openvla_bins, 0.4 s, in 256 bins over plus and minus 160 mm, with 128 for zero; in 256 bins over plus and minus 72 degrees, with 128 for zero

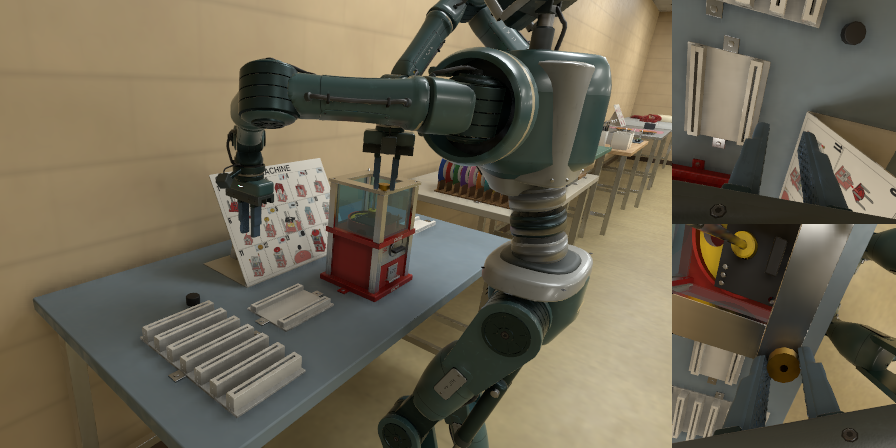R 111 -91 1003, -6 94 33, 99 10 -9, 26. L -196 13 997, -5 94 34, -77 -26 58, 26. Base. Camera 1255, 6 -94 -33

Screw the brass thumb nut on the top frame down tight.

129 128 128 128 129 129 83 128 128 128 128 128 128 61 128 128 128
